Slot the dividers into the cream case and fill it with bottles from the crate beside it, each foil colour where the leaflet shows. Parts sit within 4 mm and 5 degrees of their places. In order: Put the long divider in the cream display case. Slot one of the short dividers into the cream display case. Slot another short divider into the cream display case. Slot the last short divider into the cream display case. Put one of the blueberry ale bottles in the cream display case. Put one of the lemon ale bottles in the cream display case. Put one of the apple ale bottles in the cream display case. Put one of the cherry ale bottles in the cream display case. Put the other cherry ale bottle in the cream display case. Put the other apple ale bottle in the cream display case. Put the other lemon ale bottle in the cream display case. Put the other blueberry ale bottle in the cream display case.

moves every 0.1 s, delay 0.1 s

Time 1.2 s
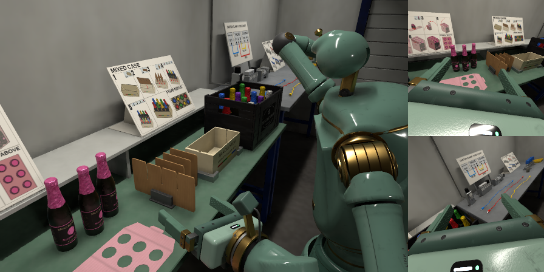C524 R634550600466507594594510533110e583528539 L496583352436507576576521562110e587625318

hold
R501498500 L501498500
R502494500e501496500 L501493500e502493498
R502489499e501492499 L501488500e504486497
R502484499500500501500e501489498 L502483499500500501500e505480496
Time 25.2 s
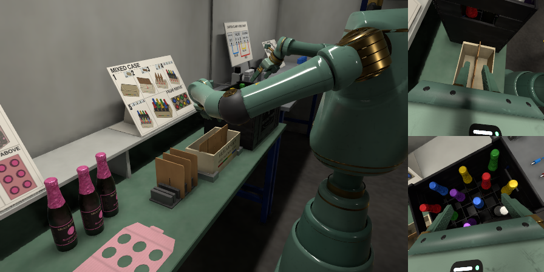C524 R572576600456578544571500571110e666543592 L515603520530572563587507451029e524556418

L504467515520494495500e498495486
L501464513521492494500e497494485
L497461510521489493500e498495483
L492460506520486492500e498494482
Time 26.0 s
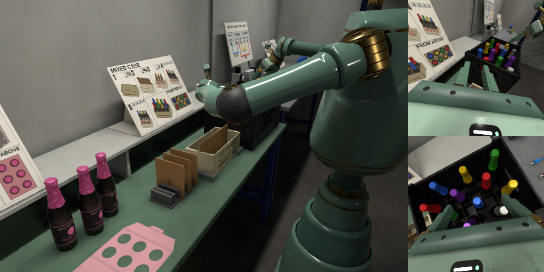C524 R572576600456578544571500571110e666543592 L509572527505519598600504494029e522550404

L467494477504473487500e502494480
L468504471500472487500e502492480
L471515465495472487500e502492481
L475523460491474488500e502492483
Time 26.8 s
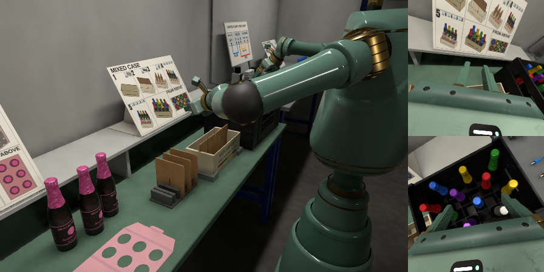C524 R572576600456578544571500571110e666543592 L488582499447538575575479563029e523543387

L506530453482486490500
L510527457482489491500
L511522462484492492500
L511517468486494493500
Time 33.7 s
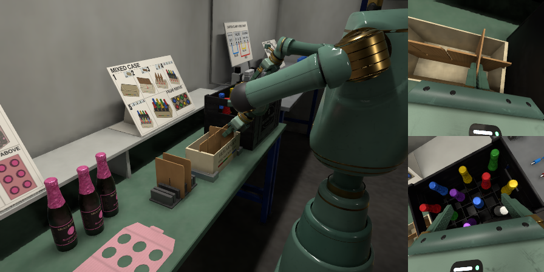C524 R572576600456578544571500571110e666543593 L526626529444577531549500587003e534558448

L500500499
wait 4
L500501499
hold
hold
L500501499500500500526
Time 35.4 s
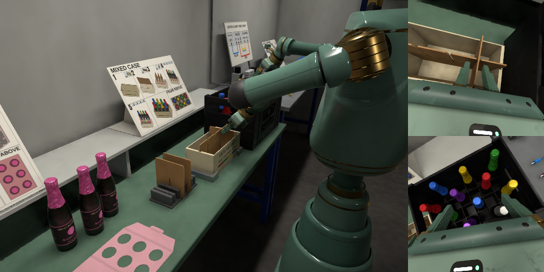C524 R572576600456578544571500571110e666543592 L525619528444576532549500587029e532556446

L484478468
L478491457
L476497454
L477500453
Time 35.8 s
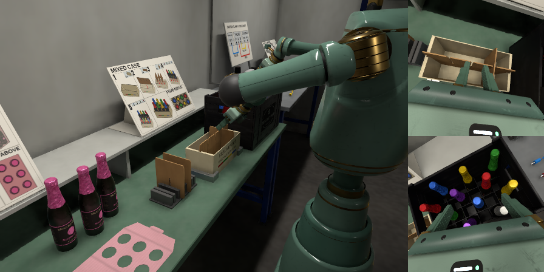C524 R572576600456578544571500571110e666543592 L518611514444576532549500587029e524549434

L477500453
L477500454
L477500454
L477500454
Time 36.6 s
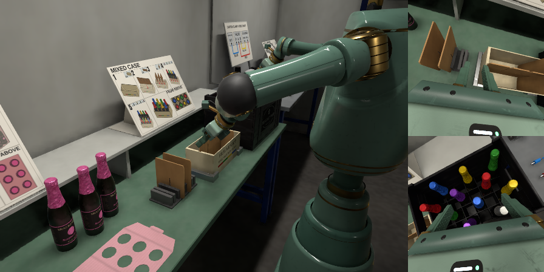C524 R572576600456578544571500571110e666543592 L499611476444576532549500587029e521540392

L480500461
L484500468
L489499478
L494499488
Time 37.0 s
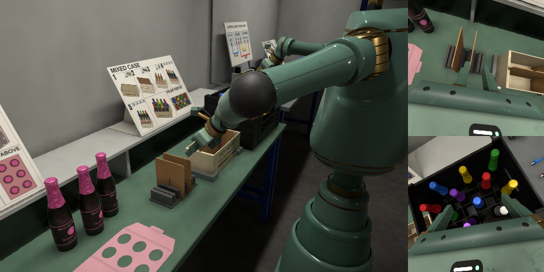C524 R572576600456578544571500571110e666543592 L490611458444576532549500587029e526536377

hold
L500500499
hold
hold
L496508502
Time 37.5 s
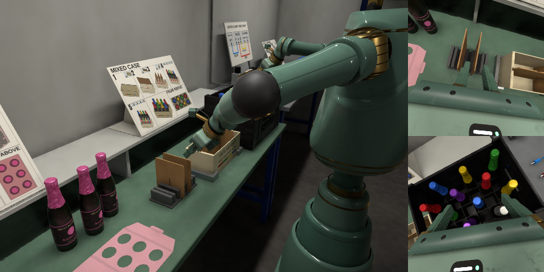C524 R572576600456578544571500571110e666543592 L489611456444576532549500587029e527536375

L491516506
L487524508
L485527509
L487523507
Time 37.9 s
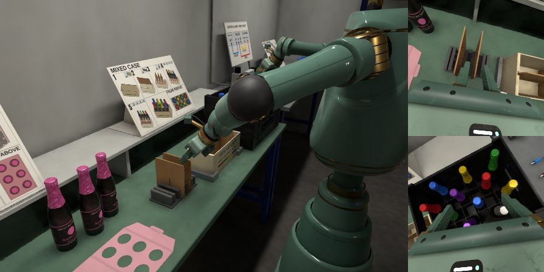C524 R572576600456578544571500571110e666543592 L485619459444576532549500587029e526539379

L492516505
L496508503
hold
hold
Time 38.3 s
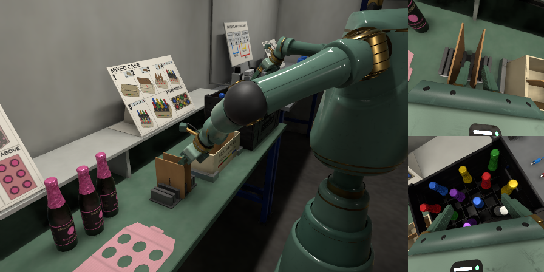C524 R572576600456578544571500571110e666543592 L481625461444576532549500587029e524543384

L501499500500499500471
hold
hold
hold
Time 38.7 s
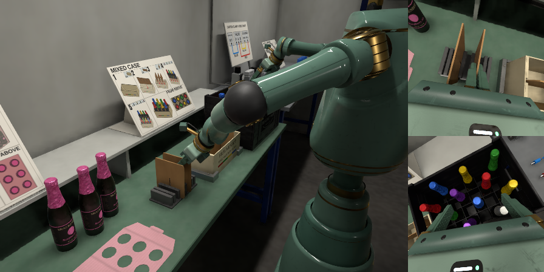C524 R572576600456578544571500571110e666543592 L481625461443576531548500587003e524543385

L500498499
L500490499
L500479500
L500467500
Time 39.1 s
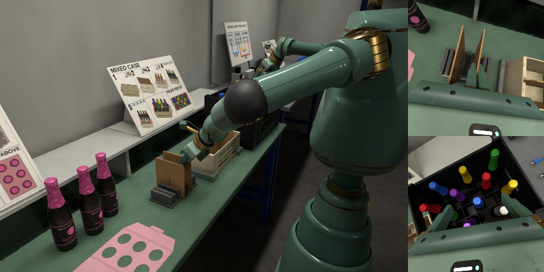C524 R572576600456578544571500571110e666543592 L481622461444576532549500587002e524542384

L500458500e499476490
L500451500
L500447501
L503447505
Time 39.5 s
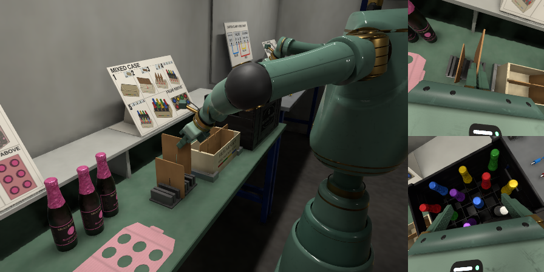C524 R572576600456578544571500571110e666543592 L481603461443576532549500587002e524533379

L508452512
L518469526
L526486540
L530495546e483498545
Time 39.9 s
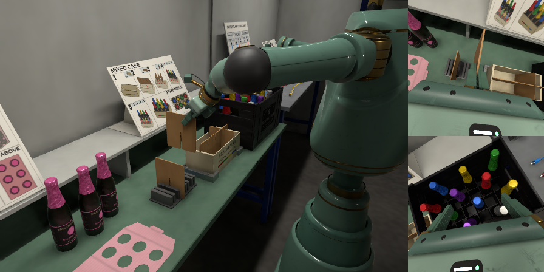C524 R572576600456578544571500571110e666543592 L487586469443576532549500587002e523525380

L531499547e485498549
L532500546
L532500546
L532500546500501500500
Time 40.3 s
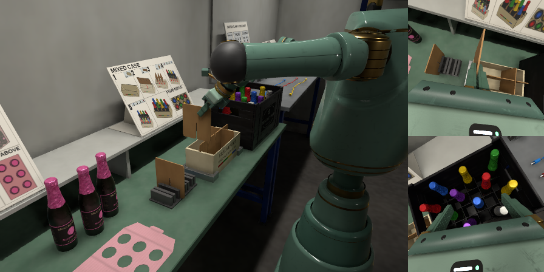C524 R572576600456578544571500571110e666543593 L499586487443576531548500588002e517525401

L531500545
L529501542
L526504538
L518507526
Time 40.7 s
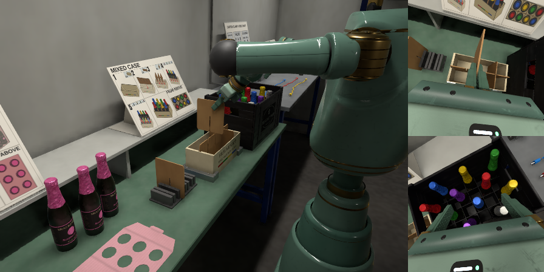C524 R572576600456578544571500571110e666543592 L514586509444576531549500587002e517526424

L511509514
L505506505
hold
hold
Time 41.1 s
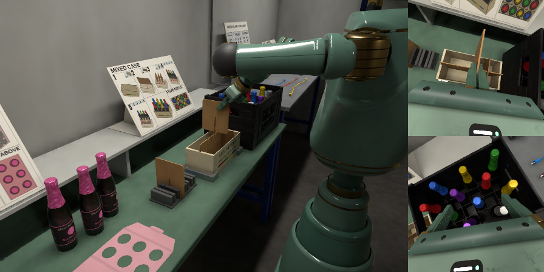C524 R572576600456578544571500571110e666543592 L518589514444576532549500587002e519529434

L500505500500500500504
L500510500
L500513500501500500500
L501516500
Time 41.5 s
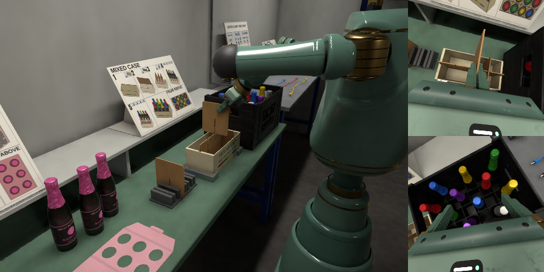C524 R572576600456578544571500571110e666543592 L518592515444576532549500587003e519530434

L501523500
L500530499
L500533500
L501535500
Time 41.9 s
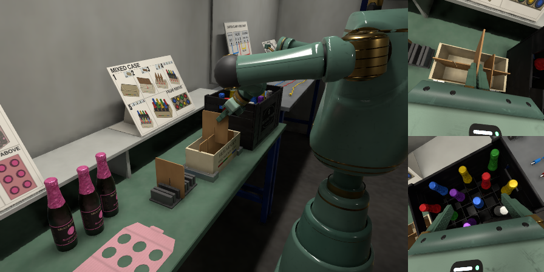C524 R572576600456578544571500571110e666543592 L517604515444576532549499587003e521537435

L501536499
L500534499
L501529500
L501523500e505510505
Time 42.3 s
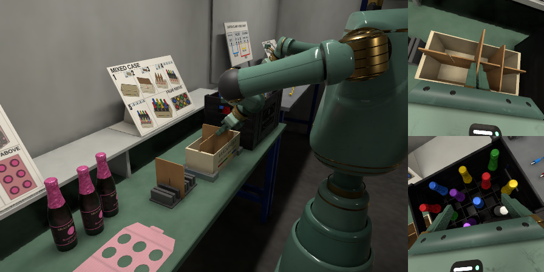C524 R572576600456578544571500571110e666543592 L518617515444576532549500587003e523546436

L500517499
L500511499
L501506499
hold
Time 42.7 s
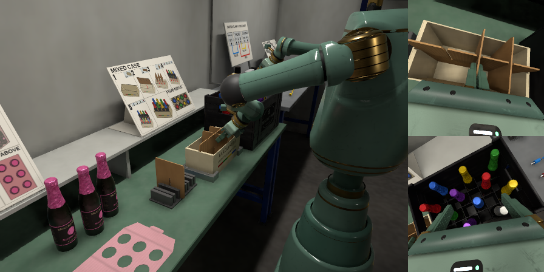C524 R572576600456578544571500571110e666543592 L518626515444576532549499587003e525550437

hold
L500501500500500500526
hold
L500500500
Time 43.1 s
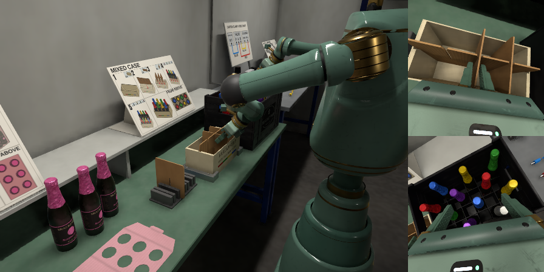C524 R572576600456578544571500571110e666543593 L518626515444576532549499587029e525550437

hold
L501497500
L500490500
L499480498
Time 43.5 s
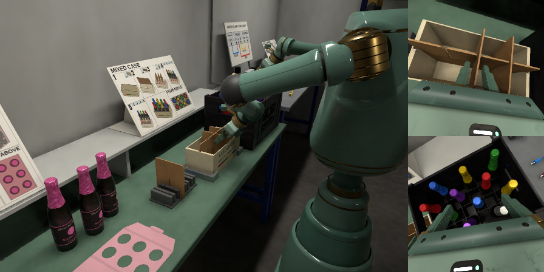C524 R572576600456578544571500571110e666543593 L518626515444576532549499587029e525550437

L497469493
L493463486
L486474471
R500500499501500500460 L479489458
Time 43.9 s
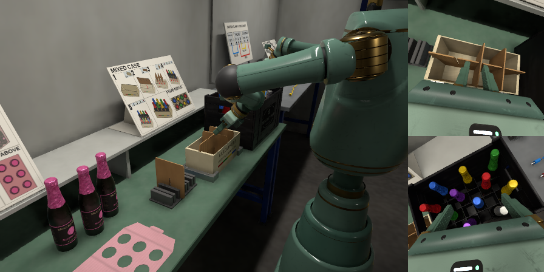C524 R572576600456578544571500571110e666543593 L516612510444576533549499587029e521543433

R500505499501500500460 L476497452
R501512499500500500460 L476499451
R501519500500500500465 L476499451
R501522500 L477500451e503489452
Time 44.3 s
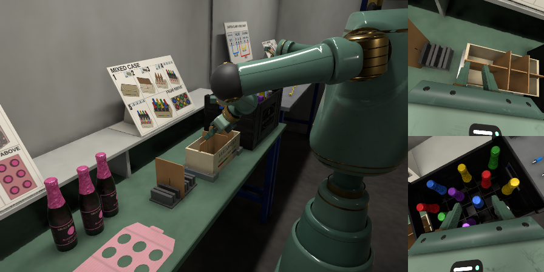C524 R572580600456578544571500571069e667544592 L505611489444576533549499587029e518538412

R501518499 L477500452e506488454
R501512499 L476500452499500501500e509489454
R501506500 L476500452e512490455
L476500452e515490457
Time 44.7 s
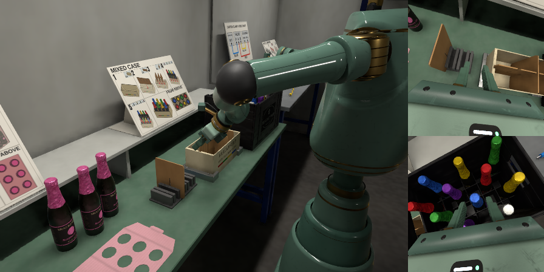C524 R572587600456578544571500571046e667547591 L495611469443576532549500587029e520534391

L479500455
L481499461
L486500471
R500500500 L491500481
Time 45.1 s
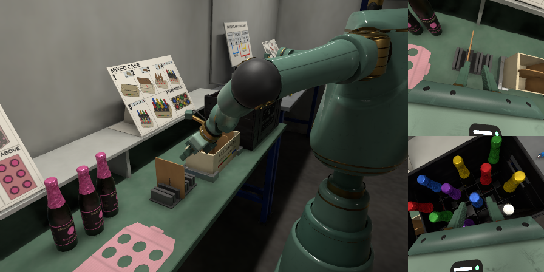C524 R572587600456578544571500571046e668547591 L486611450443576532549500587029e527530374

L495499491
L498499497
hold
L501500500
L500501501
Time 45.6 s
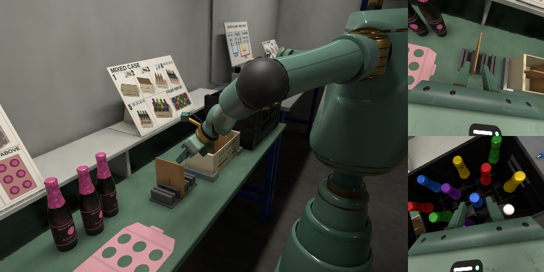C524 R572587600456578544571500571046e667547591 L484611447443576532549500587029e529529370

L496508503
L492516505
L487523507
L485527509501500500500
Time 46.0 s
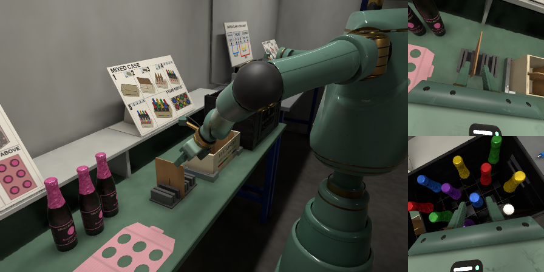C524 R572587600456578544571500571046e667547591 L481616448443576532549500587029e527531373

L488523507
L492516505
L496507502500500500500
L499502500
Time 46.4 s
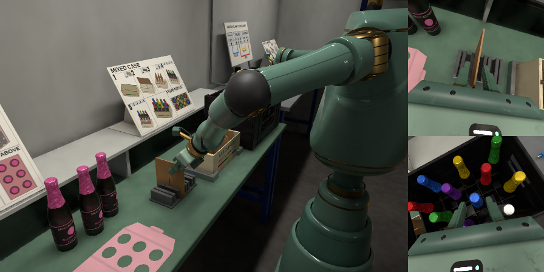C524 R572587600456578544571500571046e667547591 L476624451443576532549499587029e525536381

hold
hold
L500499500500500500472
hold
hold
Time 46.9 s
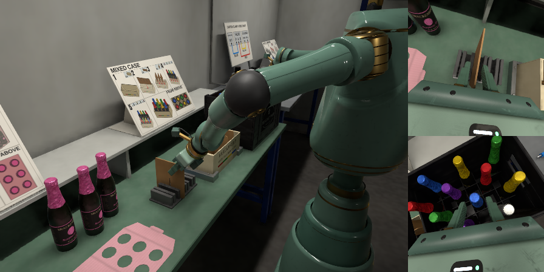C524 R572587600456578544571500571046e667547591 L476625451444576532549499587011e524537381

hold
L501498500
L501491500
L500482500
